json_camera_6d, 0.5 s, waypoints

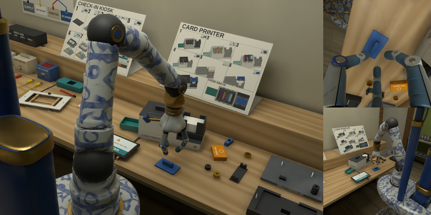R 31 146 1228, -6 87 49, 56 -38 74, 36, tips 0 -26 147, 22 13 146, -23 13 146. Base. Camera 817, 7 -86 -50
{"arm": {"position": [0.031, 0.146, 1.228], "rotation": [-0.825, -0.323, 0.465, 0.562, -0.378, 0.735], "gripper": 0.036, "thumb": [0.000, -0.026, 0.147], "index": [0.022, 0.013, 0.146], "middle": [-0.023, 0.013, 0.146]}, "base": [0.000, 0.000, 0.000]}

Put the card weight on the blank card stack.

{"arm": {"position": [0.028, 0.173, 1.239], "rotation": [-0.818, -0.327, 0.473, 0.572, -0.375, 0.729], "gripper": 0.036, "thumb": [0.000, -0.026, 0.147], "index": [0.022, 0.013, 0.146], "middle": [-0.023, 0.013, 0.146]}, "base": [0.000, 0.000, 0.000]}
